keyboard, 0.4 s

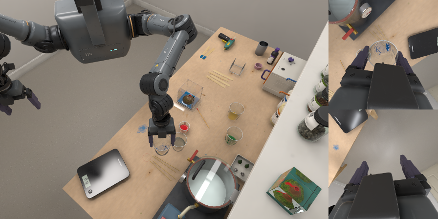R -533 655 443, 0 100 0, -96 0 -27, 94. L -3 798 368, 2 97 -26, -100 0 -6, 78. Base. Camera 1032, 1 83 56, 100 -1 0

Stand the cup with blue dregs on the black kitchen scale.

L> x1 B 0 -14 -2.0
